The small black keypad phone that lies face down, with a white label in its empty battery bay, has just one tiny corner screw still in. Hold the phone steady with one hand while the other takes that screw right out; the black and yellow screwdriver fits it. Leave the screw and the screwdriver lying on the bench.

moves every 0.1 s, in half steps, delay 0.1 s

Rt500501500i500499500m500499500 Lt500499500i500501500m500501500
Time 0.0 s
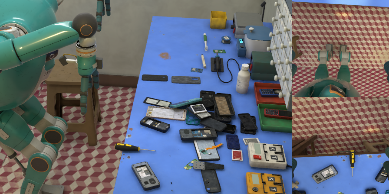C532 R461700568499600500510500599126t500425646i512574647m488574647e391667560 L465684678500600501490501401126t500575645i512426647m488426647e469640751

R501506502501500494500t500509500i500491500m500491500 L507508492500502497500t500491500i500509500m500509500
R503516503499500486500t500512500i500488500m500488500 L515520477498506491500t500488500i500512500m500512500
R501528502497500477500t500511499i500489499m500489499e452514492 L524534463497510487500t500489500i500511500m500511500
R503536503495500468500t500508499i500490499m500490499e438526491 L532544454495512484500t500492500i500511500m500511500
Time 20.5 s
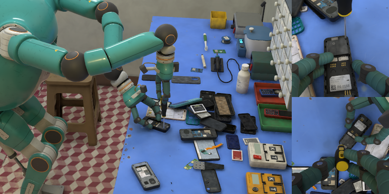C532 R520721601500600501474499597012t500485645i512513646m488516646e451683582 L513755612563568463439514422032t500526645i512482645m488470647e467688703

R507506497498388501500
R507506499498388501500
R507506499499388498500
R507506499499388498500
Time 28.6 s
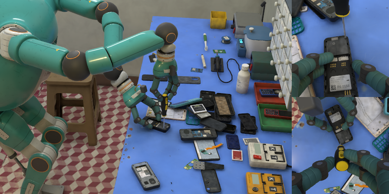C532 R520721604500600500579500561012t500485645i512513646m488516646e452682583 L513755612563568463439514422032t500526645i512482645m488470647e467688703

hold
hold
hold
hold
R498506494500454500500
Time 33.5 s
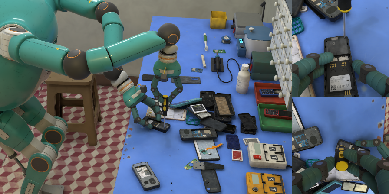C532 R522721600500600500403500525012t500485645i512512646m488516646e452682584 L513755612563568463439514422032t500526645i512482645m488470647e467688703

R494498502500608500500
R494500502501608502500
R494502505501608502500
R495500507500608500500
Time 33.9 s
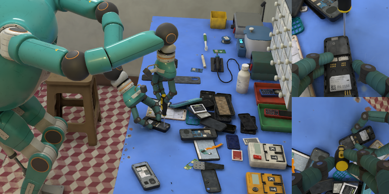C532 R520720601500600500452500588012t500485645i512512646m488516646e451682583 L513755612563568463439514422032t500526645i512482645m488470647e467688703

R497500505500608500500
R498500507501608502500
R501500507501608502500
R502500509500608500500
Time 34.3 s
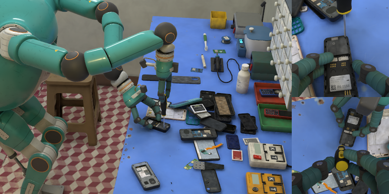C532 R520721602500600500532500595012t500485645i512512646m488516646e451683582 L513755612563568463439514422032t500526645i512482645m488470647e467688703

R502498506500602500500
R501500504500562500500
R501500502500522500500
Rt500524488i500483493m500476489
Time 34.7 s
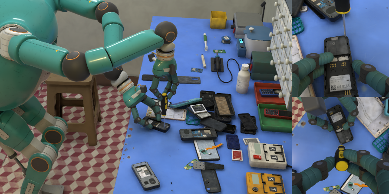C532 R520720604500600500579500562012t500485645i512512646m488516646e451683583 L513755612563568463439514422032t500526645i512482645m488470647e467688703

Rt500518492i500488495m500481492
hold
R497508500
R497514500
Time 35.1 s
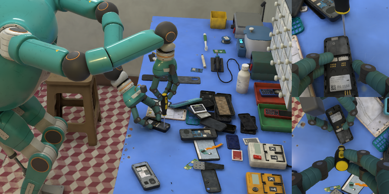C532 R520721604500600500579500561013t500485645i512513646m488516646e451683583 L513755612563568463439514422032t500526645i512482645m488470647e467688703

hold
R502506499t500521490i500485494m500479491
Rt500524488i500483492m500477489
Rt500526486i500481491m500475488
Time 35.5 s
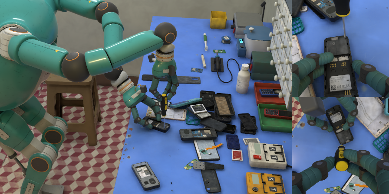C532 R520721604500600500579500561012t500485645i512513646m488516646e451683583 L513755612563568463439514422032t500526645i512482645m488470647e467688703

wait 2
R499504498
R496500498
R496500498
R497500500t500521490i500485494m500478490
R497500500t500518492i500488495m500481492
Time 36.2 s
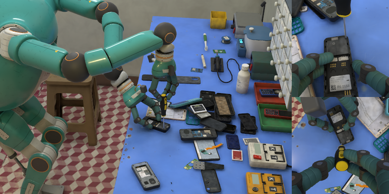C532 R519721603500600500579500561012t500485645i512513646m488516646e451683582 L513755612563568463439514422032t500526645i512482645m488470647e467688703

hold
R503504500
R506506501
R504506499t500520491i500487494m500480491
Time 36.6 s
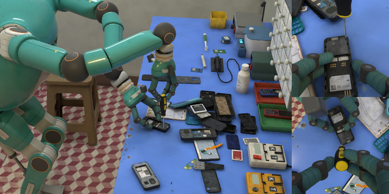C532 R519721603500600500579500561013t500485645i512513646m488516646e451683582 L513755612563568463439514422032t500526645i512482645m488470647e467688703

Rt500523489i500484493m500478490
Rt500525487i500482492m500476488
Rt500527486i500481492m500475488
R500506500500492500500
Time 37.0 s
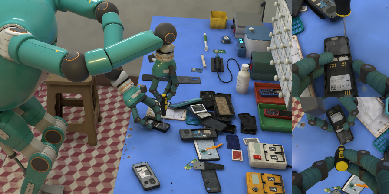C532 R520721603500600500579500561012t500485645i512513646m488516646e451683583 L513755612563568463439514422032t500526645i512482645m488470647e467688703

R500506497500454500500t500526486
R499506493500414500500
R498506491500394500500
R498506491498390501500
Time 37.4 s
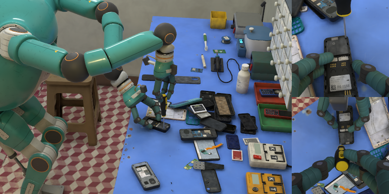C532 R520721603501600500546500589012t500485645i512513646m488516646e451683582 L513755612563568463439514422032t500526645i512482645m488470647e467688703

R501506492498390501500
R504506492500390500500
R505506493500388500500e501492502
R505506493499388498500
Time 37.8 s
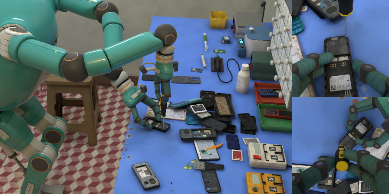C532 R520721601500600501466499594012t500485645i512513646m488516646e450683582 L513755612563568463439514422032t500526645i512482645m488470647e467688703

R508506494499390498500
R507506497498390501500
R510506500498390501500
R510506500499390498500
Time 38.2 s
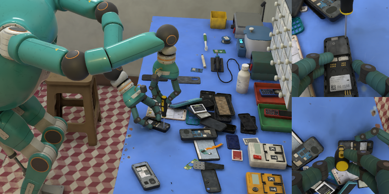C532 R521721600500600500408499538012t500485645i512513646m488516646e451682583 L513755612563568463439514422032t500526645i512482645m488470647e467687703

R508506501499390498500
R508506504500388500500
R508506507500388500500
R505506506499390498500
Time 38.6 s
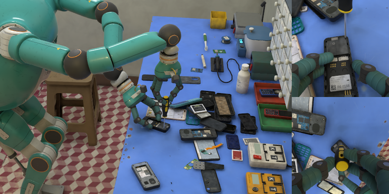C532 R523721600500600500409500458012t500485645i512513646m488516646e453682585 L513755612563568463439514422032t500526645i512482645m488470647e467687703

R503506507499390498500
R503506507500390500500
R502506509500390500500
R500506510500390500500
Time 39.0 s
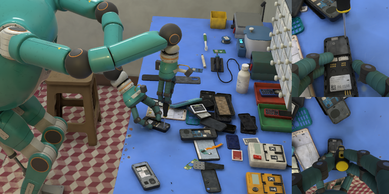C532 R524721602500600500479500402012t500485645i512513646m488516646e453682586 L513755612563568463439514422032t500526645i512482645m488470647e467687703

R499506508500388500500
R496506508500388500500
R495506507500390500500
R494506505500390500500
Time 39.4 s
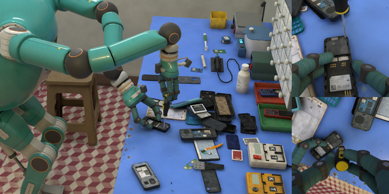C532 R523721604500600500558500419012t500485645i512513646m488516646e453682585 L513755612563568463439514422032t500526645i512482645m488470647e467687703

R493506503500388500500
R493506501500398500500
R496500501500436500500
R500496500500484500500
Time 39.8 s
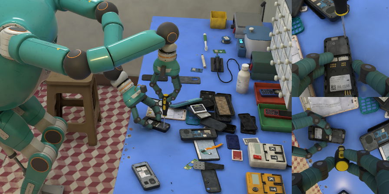C532 R522721604500600500596500474012t500485645i512513646m488516646e452682584 L513755612563568463439514422032t500526645i512482645m488470647e467687703

R504496499500540500500t500524488i500483492m500476489
R506496498501586502500t500518492i500487495m500481492
R506498498501606502500t500519491i500486494m500480491
R507498497500608500500t500522489i500484493m500478490
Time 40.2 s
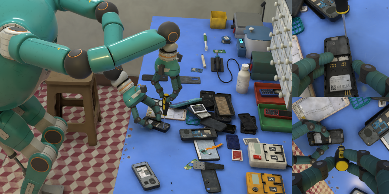C532 R522721604500600500577500436012t500485645i512513646m488516646e453682585 L513755612563568463439514422032t500526645i512482645m488470647e467687703

R506500495500608500500t500525487i500482491m500476488
R503500495500608500500t500526486i500481491m500475488
R502500493500608500500
R502500493500608500500
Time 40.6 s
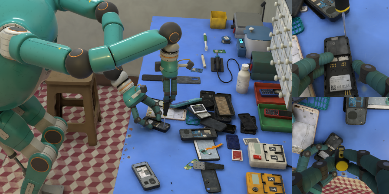C532 R524720603500600500506500400012t500485645i512512646m488516646e454682586 L513755612563568463439514422032t500526645i512482645m488470647e467687703

R499500493500610500500
R498500491500610500500
R497500493500608500500
R495500494501608502500e496492495
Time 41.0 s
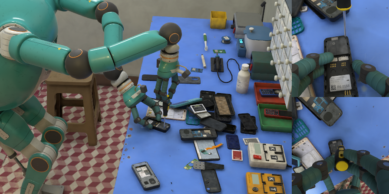C532 R523720601500600500430500428012t500485645i512512646m488516646e453682585 L513755612563568463439514422032t500526645i512482645m488470647e467687703

R493500495501608502500e492496493
R493500495500608500500e491500492
R493500498500608500500
R493500501500610500500
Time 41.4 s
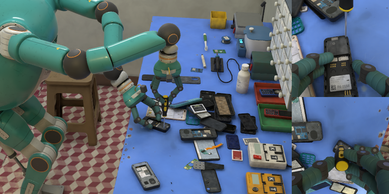C532 R522720600500600500400500502012t500485645i512512646m488516646e452682584 L513754612563568463439514422032t500526645i512482645m488470647e467687703

R493500501501610502500
R494498502501608502500
R494500505500608500500
R494500505500610500500
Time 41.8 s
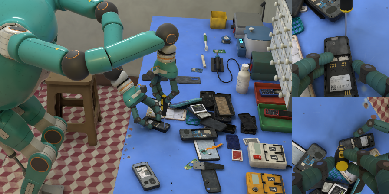C532 R521720600500600500434500575012t500485645i512512646m488516646e451682583 L513755612563568463439514422032t500526645i512482645m488470647e467687703

R495500507500610500500
R496500508501608502500
R498500507501608502500
R501500507500610500500
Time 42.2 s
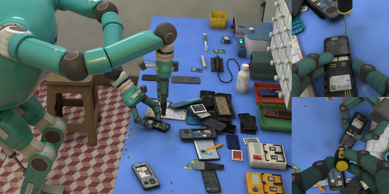C532 R520720602500600500511500599012t500485645i512512646m488516646e451682582 L513755612563568463439514422032t500526645i512482645m488470647e467687703

R501500507500610500500
R502500506500600500500
R503500503500562500500
R501500502502522499500
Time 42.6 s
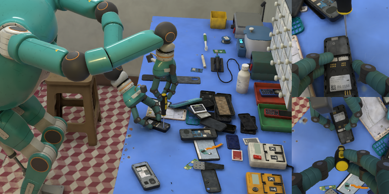C532 R520721603500600500576500565012t500485645i512512646m488516646e451683583 L513755612563568463439514422032t500526645i512482645m488470647e467687703

Rt500524488i500483492m500476489
Rt500518492i500488495m500481492 Lt500491497m500512498
R501500502
R500506503
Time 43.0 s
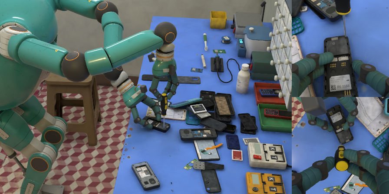C532 R520721603500600500579499561012t500485645i512513646m488516646e451683583 L513755612563568463439514422032t500526645i512482645m488470647e467687703

R499512506
R500508503 Lm500514497
R500506497t500521490i500485494m500479491
Rt500524488i500483492m500477489
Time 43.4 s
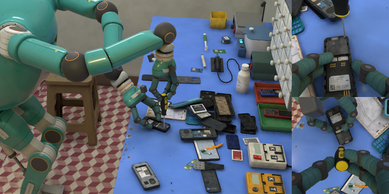C532 R520721604501600500579499562012t500485645i512513646m488516646e451683583 L513755612563568463439515422032t500525645i512482645m488470647e467687703

Rt500527486i500481491m500475488
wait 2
R499502498t500526486
R497500497
R497500497
R496500498t500521490i500485494m500479491
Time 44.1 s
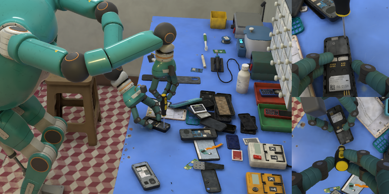C532 R520721603501600500579499562012t500485645i512512646m488516646e451683582 L513755612563568463439515422032t500525645i512482645m488470647e467687703

Rt500518492i500488495m500481492
hold
R503504500
R504506502
R504506502t500520490i500487494m500480491
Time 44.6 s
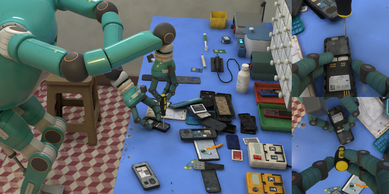C532 R519721603501600500579499562013t500485645i512513646m488516646e451683582 L513755612563568463439515422032t500525645i512482645m488470647e467687703

Rt500523489i500484493m500478490
Rt500525487i500482492m500476489
Rt500526486i500481492m500475488
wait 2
R497506497498452501500
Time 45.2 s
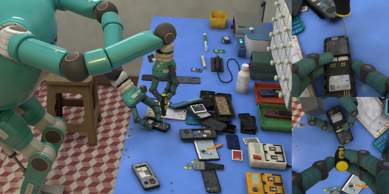C532 R520721604501600500579499562012t500485645i512513646m488516646e451683583 L513755612563568463439515422032t500525645i512482645m488470647e467687703

R498506494498402501500
R498506491500384500500
R500506490500382500500
R501506492497382500500
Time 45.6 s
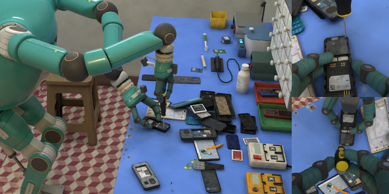C532 R519721603500600500532499595012t500485645i512513646m488516646e450683582 L513755612563568463439515422032t500525645i512482645m488470647e467687703

R504506492497382500500
R505506491500382500500
R507506492500382500500
R507506497499380498500
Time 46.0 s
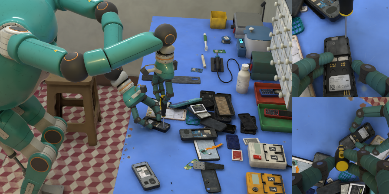C532 R520721601500600500447500585012t500485645i512513646m488516646e450683582 L513755612563568463439515422032t500525645i512482645m488470647e467687703

R509506498497382500500
R510506500497382500500
R510506500500382500500
R510506502500382500500
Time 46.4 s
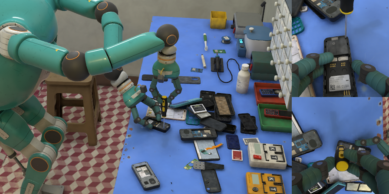C532 R522721600500600500401500513012t500485645i512513646m488516646e452683583 L513755612563568463439515422032t500525645i512482645m488470647e467687703

R507506505497382500500
R505506506497382500500
R506506508500382500500
R505506509500382500500
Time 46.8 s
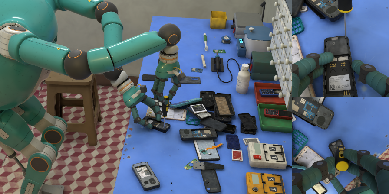C532 R523721601500600500427500431012t500485645i512513646m488516646e453682585 L513755612563568463439515422032t500525645i512482645m488470647e467687703

R502506509500380500500
R499506508500380500500
R499506508500382500500
R496506508500382500500
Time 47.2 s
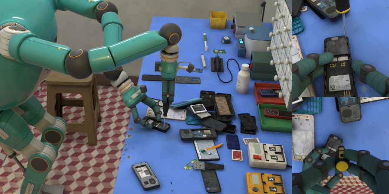C532 R523721603500600500508500400012t500485645i512513646m488516646e453682586 L513755612563568463439515422032t500525645i512482645m488470647e467687703

R495506507500382500500
R493506503500382500500
R493506503500390500500
R494506502500430500500
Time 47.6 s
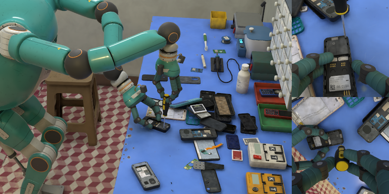C532 R522721604500600500582500443012t500485645i512513646m488516646e453682585 L513755612563568463439515422032t500525645i512482645m488470647e467687703

R497506500500474500500
R500500500
R500494500
R500488500t500524488i500483492m500476489
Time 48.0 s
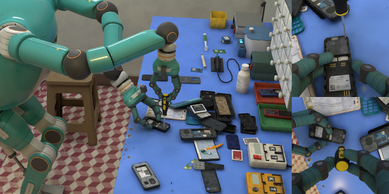C532 R522721604500600500596500471012t500485645i512513646m488516646e452682584 L513755612563568463439515422032t500525645i512482645m488470647e467687703

R500486500t500518492i500487495m500481492
R500490500
hold
hold
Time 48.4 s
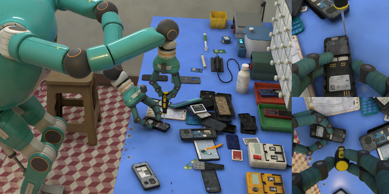C532 R522719604500600500596500471012t500485645i512513646m488516646e452681585 L513755612563568463439514422032t500525645i512482645m488470647e467687703

hold
R487498490504506492500 Lt500496499m500507499
R472496479509512482500 Lt500499500m500501500
R458494467514516476500t500520490i500486494m500480491 Lt500501500i500498500m500498500
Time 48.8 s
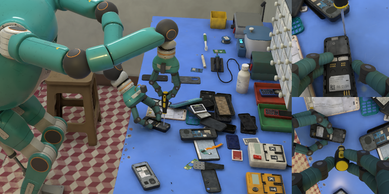C532 R521719604503600501595498469013t500485645i512513646m488516646e450681582 L513755612563568463439514422032t500525645i512482645m488470647e467687703

R450494463519518472500 Lt500503500i500497500m500497500
R444496463520522471500t500523489i500484493m500478490 Lt500504500i500495500m500497500
R444498463520522471500t500520491i500486494m500480491 Lt500508500i500488501m500493500
R444502466520522471500t500522489i500484493m500478490 Lt500511500i500483501m500491499
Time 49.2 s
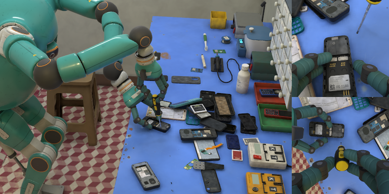C532 R511718596524596511588483455012t500485645i512513646m488516646e429681566 L513755612563568463439514422038t500528645i512479645m488467648e467687703

R446506469520522471500t500525487i500482492m500476489 L500498500i500486501m500496499
R446510471522524470500t500526486i500481491m500475488 L500488500t500506500i500491501
R447512473523524471500e376422512 L500478500
R450516476523524471500 L500470500500502500500
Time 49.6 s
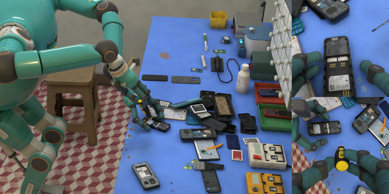C532 R497720589550584519571473435012t500485645i512513646m488516646e393665561 L513753612563568463439514422060t500539645i512463646m488461647e467686703

R453520476525526470500t500521489i500485493m500479490 L500468500500504500500i500499500
R452526479523526471500t500518492i500488495m500481492 L499472498500508497500
R456532484523526471500 L500484497501514494500
R461534490523524471500 L499492496502518493500
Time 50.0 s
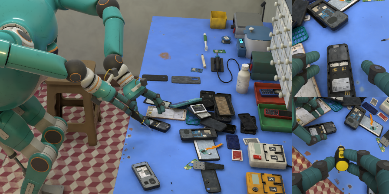C532 R488724586568570521553473420012t500485645i512513646m488516646e379656566 L513747612563567461436515424062t500540645i512462647m488461647e468682705

R465536492521524472500 L499496496501520492500
R466542496523524474500e470536491 L498498494501520492500
R468548502523524474500e486536488 L499500496502520493500
R473550509523524471500 L502498496501522492500
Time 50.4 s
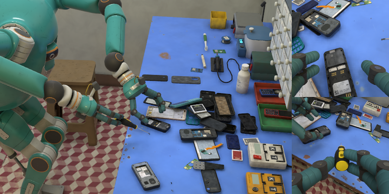C532 R480732584585550517531479407012t500485645i512513646m488516646e369660566 L513746610560564452427520435062t500540645i512461646m488461647e470681708

R475552510520524471500 L502498496502522490500
R478552515520524471500 L499498496502522490500
R483552517520522471500 L499498493501522492500
R488542514517518476500 L499502486502522493500
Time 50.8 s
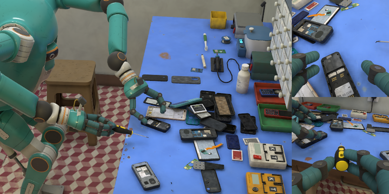C532 R475742586596527507509491401012t500485645i512513646m488516646e378668561 L513745609556561444419526448062t500540645i512461646m488461647e472680711

R493530511512514480500 L498506478502522493500
R494522505506508488500 L496508470501522492500
R493518501502504496500 L495510465501522492500
R493512501 L496508470501518492500
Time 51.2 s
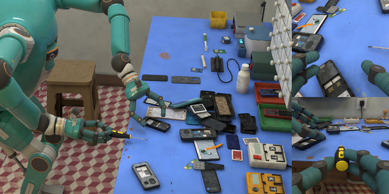C532 R473749588599513498498500400012t500485645i512513646m488516646e396677558 L512746604549559436413532463062t500540645i512461646m488461647e472682710

R493510501 L497506477501512494500
R494504499 L499504486500506497500
hold
R500500500
